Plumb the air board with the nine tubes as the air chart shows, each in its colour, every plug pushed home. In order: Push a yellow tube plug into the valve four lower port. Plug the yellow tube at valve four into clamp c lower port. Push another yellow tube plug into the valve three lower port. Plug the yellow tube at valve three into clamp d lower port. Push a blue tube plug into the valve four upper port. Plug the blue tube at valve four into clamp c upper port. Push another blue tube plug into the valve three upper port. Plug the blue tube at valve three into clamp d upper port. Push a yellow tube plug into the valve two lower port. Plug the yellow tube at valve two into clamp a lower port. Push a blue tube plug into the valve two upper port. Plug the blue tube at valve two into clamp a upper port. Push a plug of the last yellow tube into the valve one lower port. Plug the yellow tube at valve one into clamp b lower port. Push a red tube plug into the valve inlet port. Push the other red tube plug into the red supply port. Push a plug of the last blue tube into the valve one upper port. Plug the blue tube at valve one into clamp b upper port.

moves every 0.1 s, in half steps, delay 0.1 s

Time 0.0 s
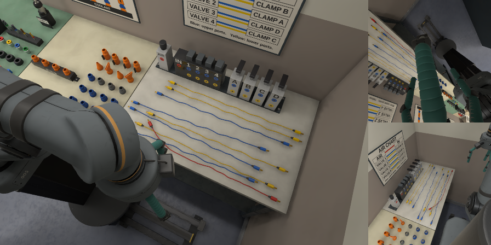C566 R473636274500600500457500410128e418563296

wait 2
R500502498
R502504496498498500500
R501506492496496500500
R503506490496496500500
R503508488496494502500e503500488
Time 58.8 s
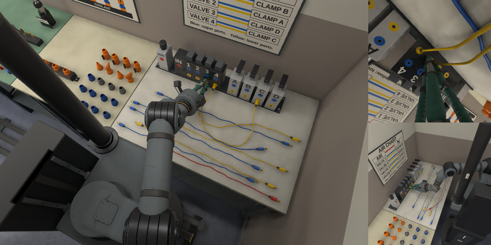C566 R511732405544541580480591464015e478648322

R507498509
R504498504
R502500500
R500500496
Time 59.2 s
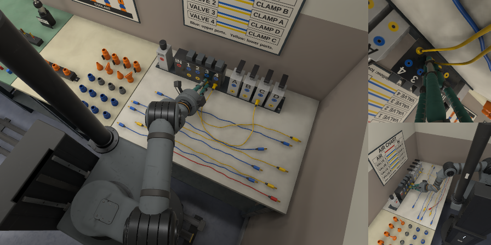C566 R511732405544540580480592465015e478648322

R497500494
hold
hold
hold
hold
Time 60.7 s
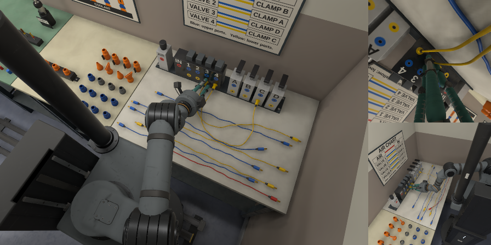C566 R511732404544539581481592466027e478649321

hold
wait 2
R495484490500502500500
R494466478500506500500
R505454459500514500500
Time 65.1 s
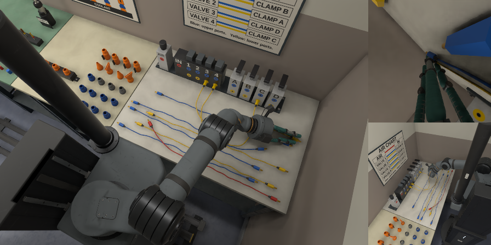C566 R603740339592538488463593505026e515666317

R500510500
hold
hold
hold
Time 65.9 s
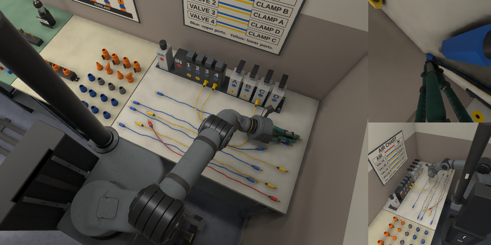C566 R603741339592537488463593505015e515667317

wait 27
R492490501500496502500
R482470502500492502500
R474444506500486500500
R469432511500480500500
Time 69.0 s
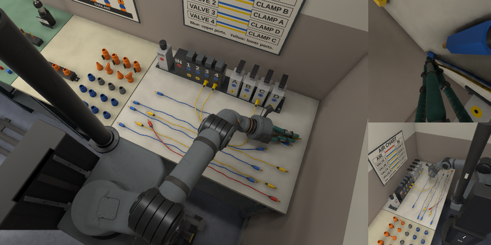C566 R601738340592538492462592504015e514662315

R471436515500474500500
R475448516500468500500
R477458518500466500500
R477462518500464500500
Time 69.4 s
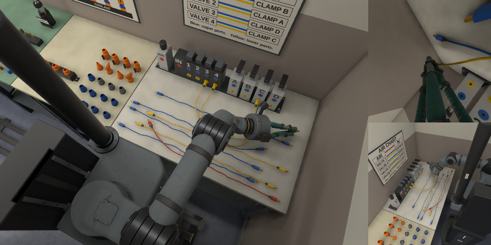C566 R595725342592538509462592497015e510648307

R477468518500464500500
R477472518500462500500
R478478520500462500500
R478484520500462500500
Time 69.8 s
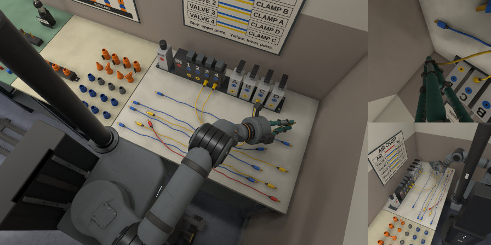C566 R590718346587538532465593487015e509639297

R478492522500462500500
R480498526500462500500
R483506532500462500500
R485514533500462502500
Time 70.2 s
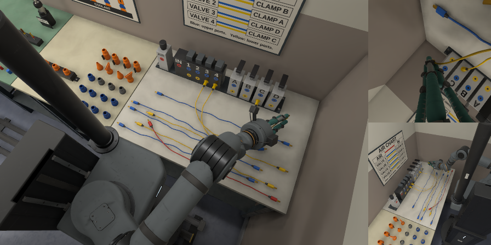C566 R585715351575538554470593478015e510637288

R485522533500462502500
R485528531500462500500
R482532528500462500500
R480534522500464500500
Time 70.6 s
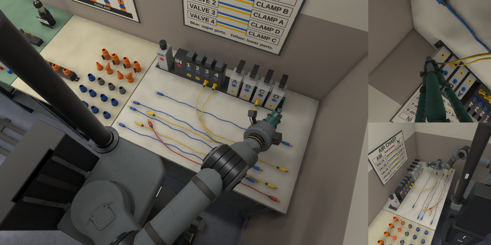C566 R582720358558538572477592470015e517641283

R479540516500466500500
R481548510500472502500
R491544509500480502500
R499536510498490500500
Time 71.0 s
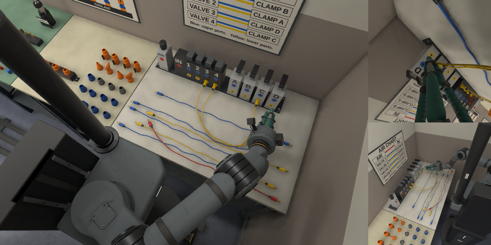C566 R578728361539538584484592465015e525649281

R503518508
R500506504
R500500498500500500500
R500500498
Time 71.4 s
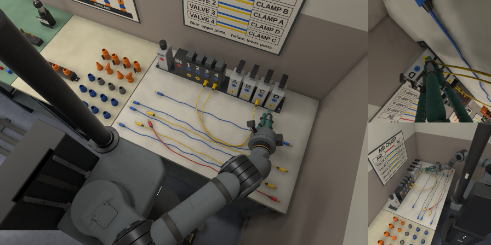C566 R578733363535539585486592464015e527654282

hold
hold
hold
hold
hold
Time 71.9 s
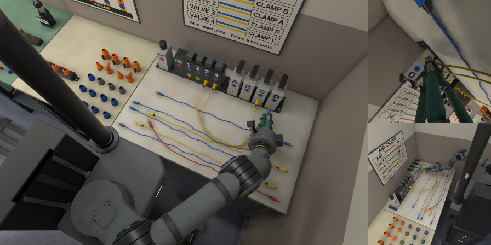C566 R578733363535539585486592464015e527654281

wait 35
R500498504
R503496510500502500500
R505496512
R503498512
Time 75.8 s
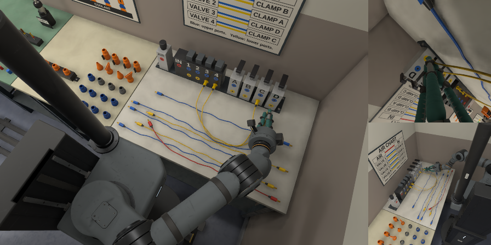C566 R578733364535539585485592464015e527654282

R505498510
R505498510
R507498511
R505500512
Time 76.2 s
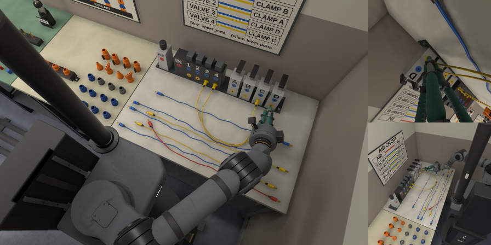C566 R579732366535539585485592464015e527654284

R505500514
R507500513
R507498515
R510498519
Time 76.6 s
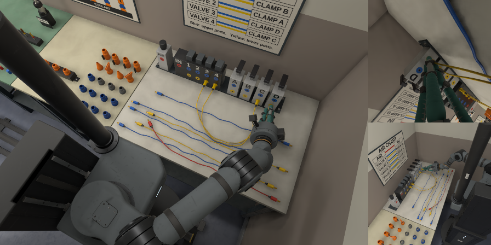C566 R580732369535539585485592464015e528654285

R510498519
R510498521
R510498521
hold
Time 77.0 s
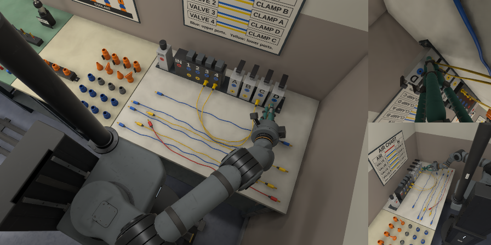C566 R581732370535540585485592463015e529655287

R505498512
R503500506
R498500502
R498500498
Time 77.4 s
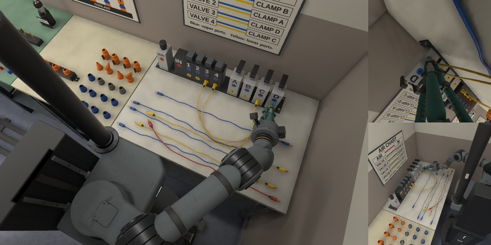C566 R581732370535539585485592464015e528655287

R496500496
hold
R496500496500500500500
hold
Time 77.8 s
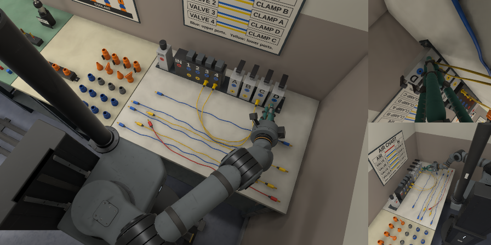C566 R581732370536539585485592464015e528655286

hold
R498500496
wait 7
R498500498500500500514
R498500500500500500512
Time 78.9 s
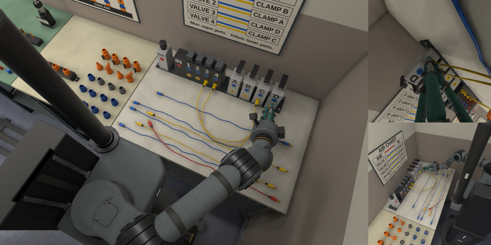C566 R581732370536539585485592464015e528655286

hold
hold
hold
hold
hold
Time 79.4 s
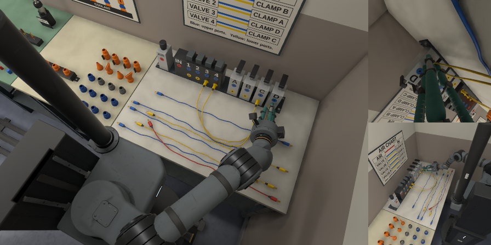C566 R581732370536539585485592464027e528655286

hold
R497484490500498500500
R486468481500494500500
R464454477500486500500
R438452483500478500500
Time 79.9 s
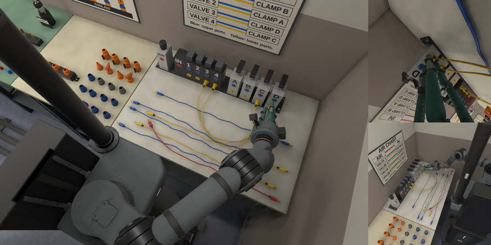C566 R579728367534539586486592464027e528651284

R416466503500472500500
R400486523500466502500
R392496529500464502500e487492507
R390498528500464500500
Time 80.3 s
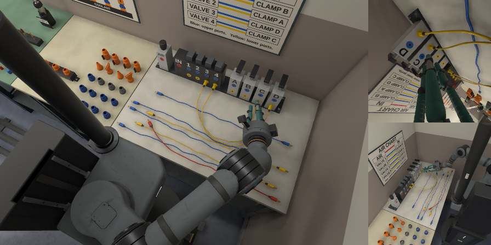C566 R560722368515539591494592461027e526642282

R390496524500466500500
R390498524500466502500
R390500524500466502500
R390502524500466500500
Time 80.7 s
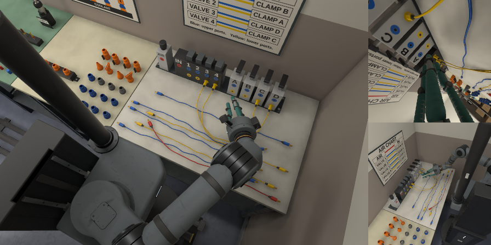C566 R536721373493539592503592461027e522640286

R391502521500466500500
R391502521500466502500e483502530
R392502523500468502500e477506536
R394504523500468500500e477504538
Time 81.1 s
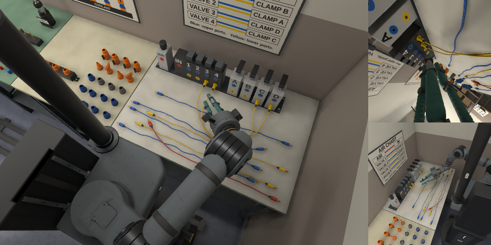C566 R513722377470539587513592463027e518639292

R394506523500468500500
R394508523500470500500
R396510523500470500500
R400514523500470500500
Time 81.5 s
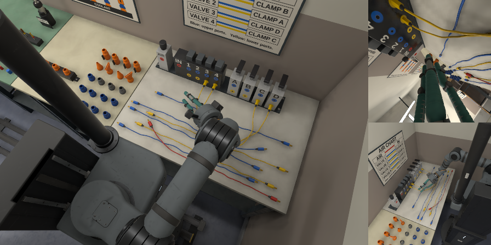C566 R489723382451539578521592467027e512640301

R418530521500474500500
R435546520500478502500
R463546515500484502500
R483538512500492500500
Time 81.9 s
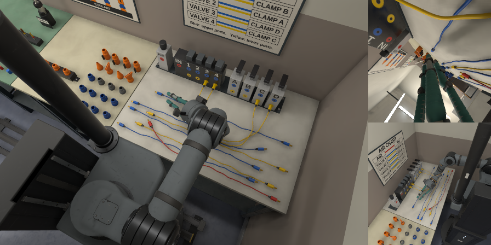C566 R472731386437539567526592471027e508647312

R497520506500498498500e494522503
R498506500
R500500498
hold
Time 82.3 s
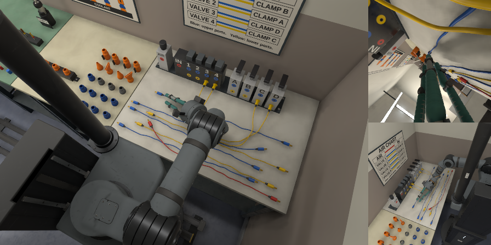C566 R471734387436539566527592472027e507652314

hold
hold
hold
R493500511
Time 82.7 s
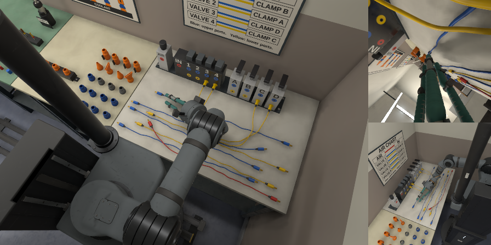C566 R471734387436539566527592472027e507652314

R482500526
R471502541
R466506547
R465512541500500502500
